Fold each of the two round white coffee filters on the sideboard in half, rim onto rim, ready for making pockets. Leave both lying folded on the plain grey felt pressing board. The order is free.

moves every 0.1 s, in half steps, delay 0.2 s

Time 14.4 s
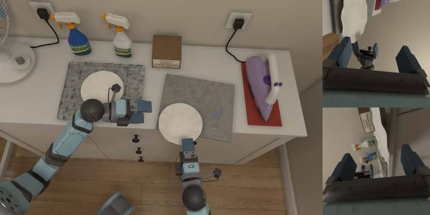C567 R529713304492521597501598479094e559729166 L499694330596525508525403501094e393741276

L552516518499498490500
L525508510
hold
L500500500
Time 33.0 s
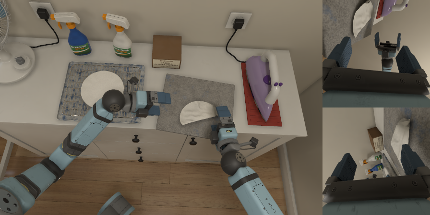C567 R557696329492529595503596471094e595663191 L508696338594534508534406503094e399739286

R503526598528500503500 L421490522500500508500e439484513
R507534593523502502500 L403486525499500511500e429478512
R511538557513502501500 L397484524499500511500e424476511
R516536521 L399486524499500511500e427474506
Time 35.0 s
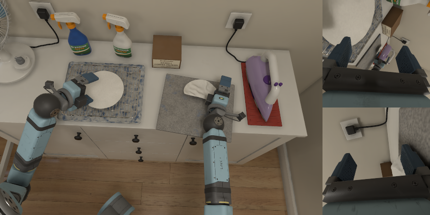C567 R568707365534511594496599490094e545695223 L440695354550554568530416545094e371738266

R501466487492500502500 L454504508499464504500
R497456472487496505500 L456504507499466502500
R495460456485488504500 L464504505499472502500
R491470442483480504500e589492444 L474504505499480502500
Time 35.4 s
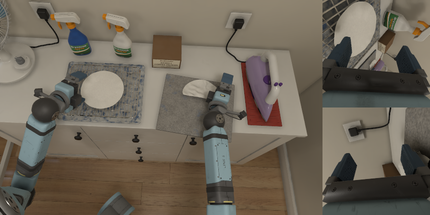C567 R568699361532518593494598483094e553693220 L429696356527556578518417554094e376740262

R491480432483478504500e591486437 L486502502499488502500
R490482428485476504500e593472435 L494500501
R492488436486478503500
R494492454490484502500 L500500500
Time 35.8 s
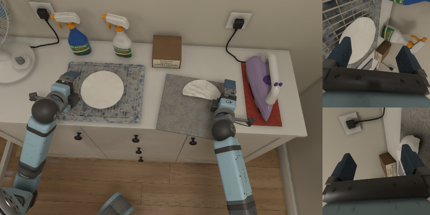C567 R566695347516530594495595470094e573689206 L426696356520557579514418555094e377741262

R495496474494492501500
hold
hold
hold
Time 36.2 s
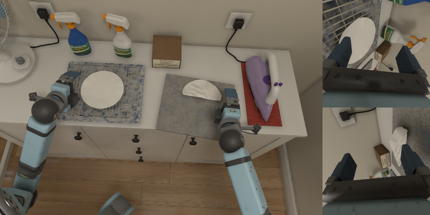C567 R565694342511534593496594466094e580686201 L426696356520557579515418555094e377741262

R492502525504496499500 L511502510
R482504550508494500500 L523504519
R473508571512494499500 L533508525
R471508580514492498500 L538508527
R468512583514492498500 L539508529e534502526
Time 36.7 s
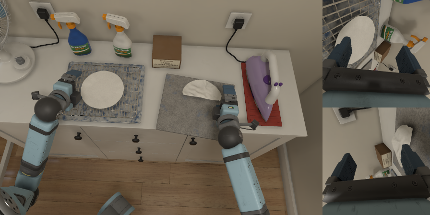C567 R562695349508530595497595470094e574685208 L430697359520557579515418555094e379741266

R467518581516490500500 L538508527
R469522572516488500500 L535510524
R471526563515488500500 L531510523
R479528549510492499500 L529512524
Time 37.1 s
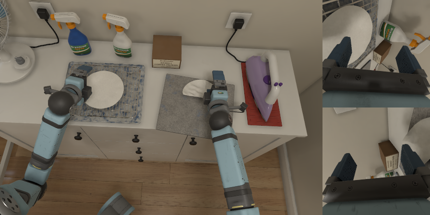C567 R555699369500517599500599483094e557680224 L439699366520557579515418556094e386741271

R492532527506496499500 L530518527
R500534508 L530522527
R502528500 L530522527
R500516498 L524524523
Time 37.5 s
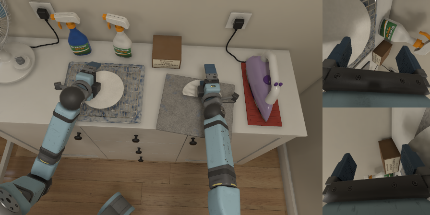C567 R552705376495512599501599488094e541674234 L445702371520557579515418556094e390741275

L513522511
R500498500 L502518501e505506486
R500486502 L500514500
R500470498498500500500 L500508500
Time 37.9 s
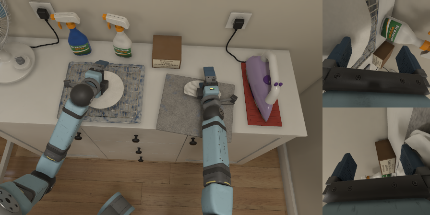C567 R552707376495512599501599488094e540675234 L449707375520557579515418555094e392742274

R497452486494500500500
R490452468490500501500
R480466447490500501500
R473478435489500499500e568550435
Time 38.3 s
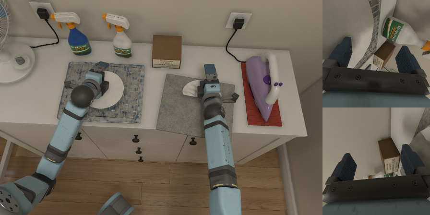C567 R551698372496516599501599484094e554675228 L449708375520557579515418555093e392742274

R470482431489500499500e555544440
R475488444492498500500e540528457
R487496474
hold
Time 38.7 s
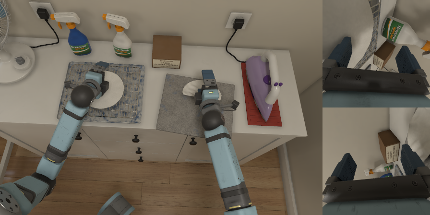C567 R545694358496524597501597476094e567684215 L449708375520557580515418555093e392742274

hold
hold
R500502500
R498502499500500500495 L500506500
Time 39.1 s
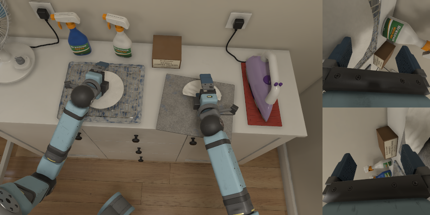C567 R545694357495524597501597476094e567684215 L449708375520557579515418555093e392742274

R483504490498498500500 L507506486
R466506480498496500487 L515504469502500500500
R451508469498494499500 L524502450504500499500
R439508462496492499492 L530502439504500499500
R434508459496492501500 L532502432504500499500
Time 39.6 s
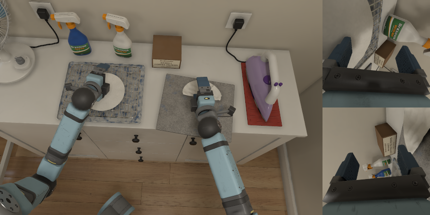C567 R540695354494525597502597475081e568688212 L451707370521556580514417554093e393743270

R434508459498492500493 L531502434504500499500e515510447
R434508459498492499500 L524502448
R434508459496492499492 L514502467
R434508461496492499500 L507496486500500500500
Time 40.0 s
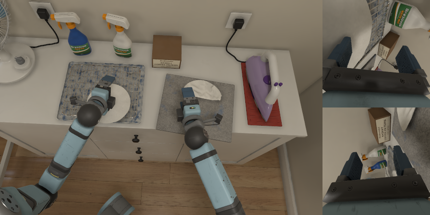C567 R523696343487527595504596473066e568693208 L458707355521553582514415552094e396745260

R436510461496492499492 L501484498502502500500
R434510461498492500500 L491464513502514500500
R432508462498492500500 L478446528503528497500
R429508466500494500500 L476450537503534497500
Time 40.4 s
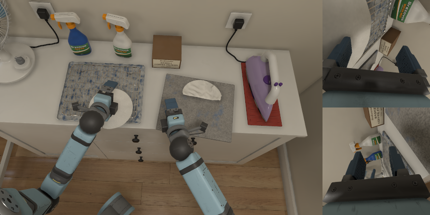C567 R510698336482530594506595471050e567698205 L459705353523553582514415551094e394745262

R430508470502498501496 L483464539504536499500e445474558
R430510475504500501500 L488476540502536500500e448474548
R428510477504500501500 L487480538501536498500
R428510475504500501500 L487482538503536497500
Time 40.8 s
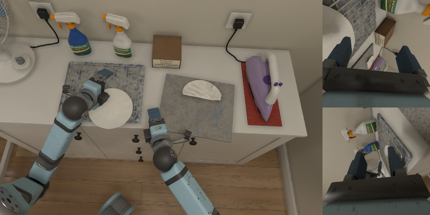C567 R495700328480529593506596472046e560706204 L455695362544550574526414543094e382739276

R428510475504500501496 L487482538503536497500
R430512477504500501500 L489484536501536498500
R432516478504498501497 L489484536501534498500e465466540
R439522479504498501500 L489486530501526498500e479474532
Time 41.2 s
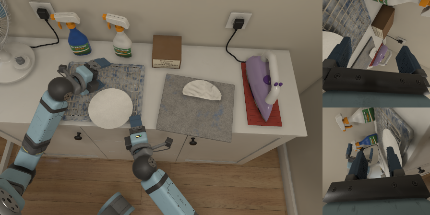C567 R477702322479525595506597475042e548715203 L452691371566548558536412532094e370731285

R448530482504500501494 L493490520502518500500e485482522
R461544485504500501500 L496494509502510500500
R470554487502500501497
R483550490502500501500
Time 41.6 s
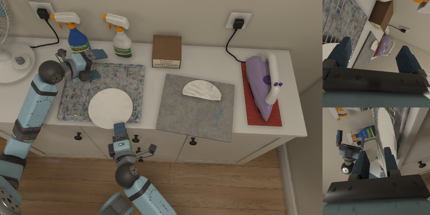C567 R466708319479522595505597478033e539722200 L450688376574547548540412525094e366727291

R490538494
R498522499
hold
R500500500
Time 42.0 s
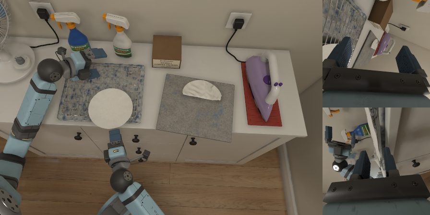C567 R463718317478521595504598480030e534727196 L450688376574547548539412525094e366727290

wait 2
Re510492508
Re523482517
Re530476519 L500500502
R497500513e517474525
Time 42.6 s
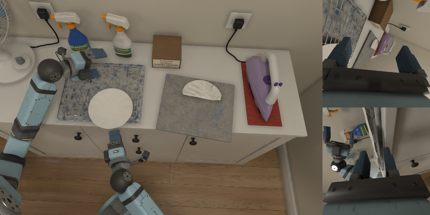C567 R463718317479521595504598480030e536725197 L450688376574547548539412525094e366727290

R491500535e492478533
R488500549502500500500e475484533
R489500546504500501500
R494500533507500502500
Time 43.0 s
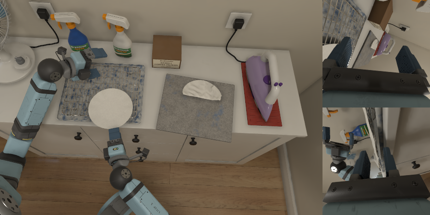C567 R461718323479520596505598480030e536720204 L450688376574547548539412525094e366727291

R497500513
hold
hold
R500500500500500500470
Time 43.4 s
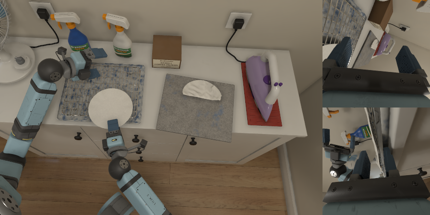C567 R460718328478517596503599483030e532720205 L450688376574547548539412525094e366727291

hold
hold
hold
R501492496
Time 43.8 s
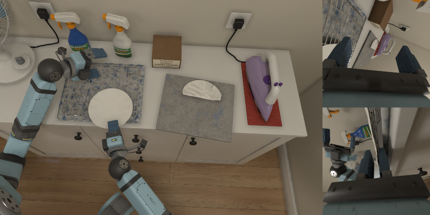C567 R460718328478517596503599483002e532720205 L450688376574547548539412525094e366727291

R503474489
R511464479
R519464468
R519476470
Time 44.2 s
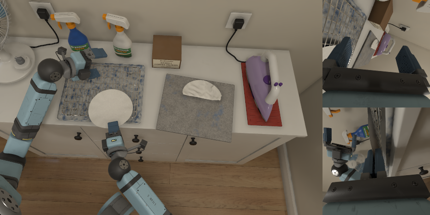C567 R461713325478517596504599483002e536719205 L450688376574547548539412525094e366727291

R511490485
hold
hold
hold
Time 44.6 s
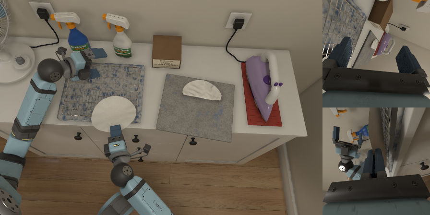C567 R464710321478517596504599483002e540719203 L450688376574547548539412525094e366727291

hold
R528498497500502500500 L518502475500510498500
R558498493500504500500 L538502449501520496500
R582498491502506500500 L554502428502526493500e509516479
R595498490502508500500 L561504416504530491500e514518476
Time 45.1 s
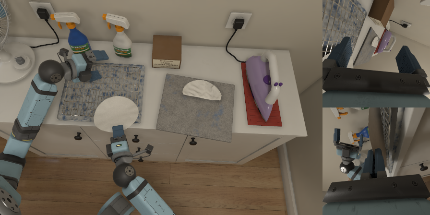C567 R470709320480517596503599483002e544719201 L454689371578545543540411522094e366727289

R600498487502506500500 L564506411502532491500e511516479
R602498486502506501500 L563504414502532491500e512514482
R601500484502508501500 L565504417504534491500e517514487
R599504483502508500500 L569508422504532491500e523514492
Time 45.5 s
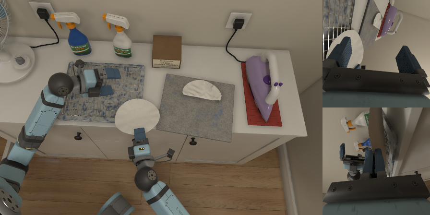C567 R492709318485516598502599485002e557718193 L468689352589539524538408511094e369731284

R597506485502508500500 L575512437501522489500e537518491
R595512486502506500500 L584516456501512487500e553522489
R590524487500506500500 L592520472501506487500e565526489
R580538490500504502500 L595522484500502485500e573526487
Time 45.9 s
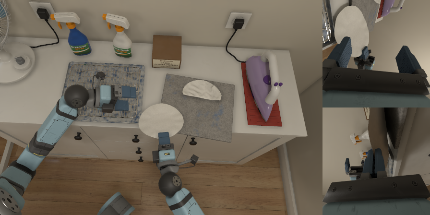C567 R513710314490514599502599486002e568716182 L485692338595531509531405503094e377735282

R559538495 L598524489500500485500e578524484
R536534497 L595524492501500487500e577520484
R517528496 L575518493501500489500
R505520495500500498540 L550512495502500491500
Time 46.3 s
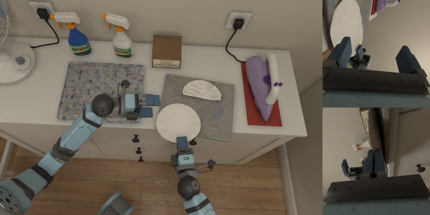C567 R527718312492514599501599486002e571717175 L506697335597521508521402502094e394740279

R499510496500500498540 L525506500
R500504500500500500540
R500500500500500500540 L500500500
R498500500500500500540 L500500500
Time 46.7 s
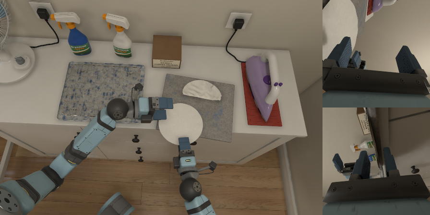C567 R528721312492514599501599486059e570718174 L513699334598517508517402501094e399741278

R500500500500500500524
hold
hold
hold
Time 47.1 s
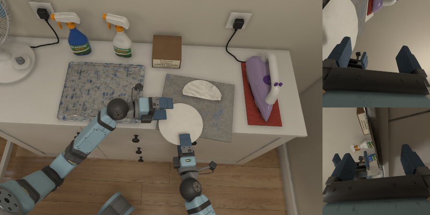C567 R528721312492514599501599486094e570718174 L513699334598517508517402501094e399741278

hold
R498486509498502500500 L515520502499500496500
R496470516496502501500 L528540503500500492500e515508480
R496464516496500499500 L528540503
R497466511496498499500 L523530500
R499472513 L515518500
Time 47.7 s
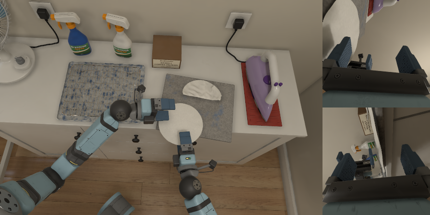C567 R527716314492516598501599484094e573714178 L518705335599514508514401501094e401742275

R500478515 L504514501
R499474513
R500466508
R501466510
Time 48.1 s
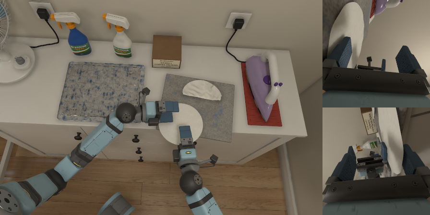C567 R527710317492517598501599483094e575709182 L520707335599514508513401501093e402743275

R500470515
R497476521
R499480527
R498490532498500500500
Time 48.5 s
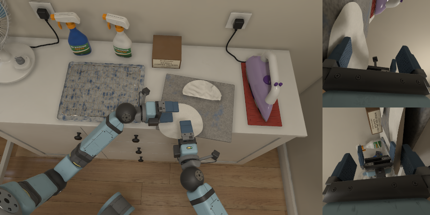C567 R527704319492517598502599483094e577704187 L520708335599514508514401501093e402743275

R494496534496500499500
R493500539491500498500
R496504540487502499500
R495504538487500499500
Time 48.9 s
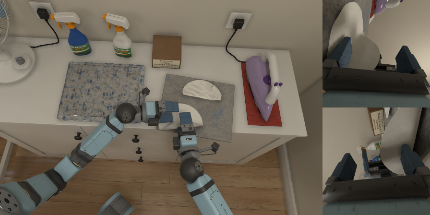C567 R525701327492520598502598481094e576699194 L520708335599514508514401501093e402743275

R495506536490500501500 L498504500
R496504532494500500500 L492500500
R497504528496500499500 L479496497
R496504524496500499500 L447494495e457500486
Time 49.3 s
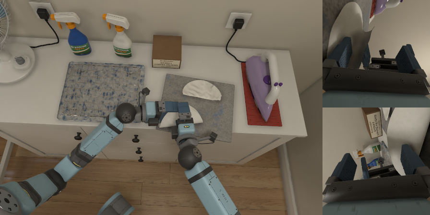C567 R524703335492528596502596472094e574692203 L519707335599514508513401501093e402743275

R497506521494500500500 L418492494e433496480
R496506524492500500500 L405492491e418492478
R497510528487500499500 L403486492500500502500e416486478
R495516528483500498500 L413468483500500508500e425482490
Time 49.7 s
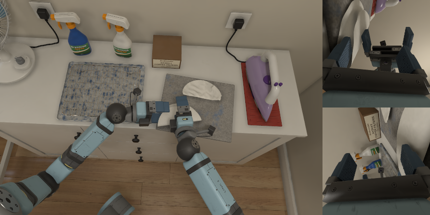C567 R524703340492532595503595469094e572688208 L506706334599514508514401501094e388742271

R497518528483500498500 L425448474498500515500e437478510
R498518523485500500500 L440438468498500525500e449474534
R499516519485500500500 L452442467497500530500e462470551
R499514511489500499500 L472462478497500519500
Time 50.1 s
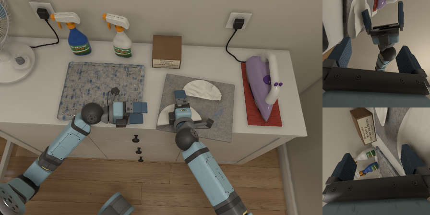C567 R523708347493543590503590457094e569679216 L486696328596526508526403502094e374737273

R501508506494500500500
R500506502 L500498500500500502500
hold
hold
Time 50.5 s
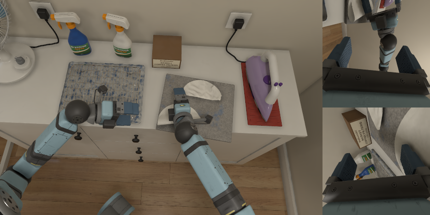C567 R523709349493548587504587452093e568675218 L482691325594534508534406503094e371734278

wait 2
R500504506
R499504513
R498504515
R500504515
